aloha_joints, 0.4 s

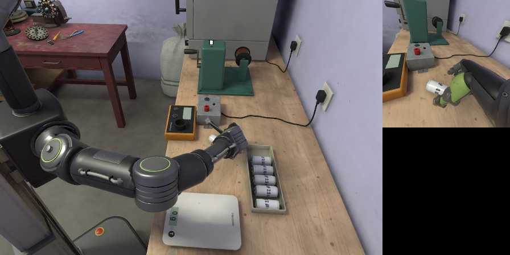R joints 119 68 43 86 -36 -34 -9, 563 -225 57, -5 56 -83, 100 8 0, 51, tips 16 4 113, 17 93 111, 7 50 70, -12 46 64, -26 44 58. Torso joints 747. Camera 35 -656 718, 48 56 -67, 75 -66 0
[2.077, 1.188, 0.750, 1.505, -0.630, -0.592, -0.153, 0.61, 0.016, 0.004, 0.113, 0.017, 0.093, 0.111, 0.007, 0.050, 0.070, -0.012, 0.046, 0.064, -0.026, 0.044, 0.058, 0.747]

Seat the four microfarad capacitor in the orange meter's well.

[2.027, 1.177, 0.764, 1.488, -0.598, -0.570, -0.195, 0.40, 0.016, 0.017, 0.113, 0.017, 0.082, 0.113, 0.007, 0.050, 0.070, -0.012, 0.046, 0.063, -0.026, 0.044, 0.057, 0.747]
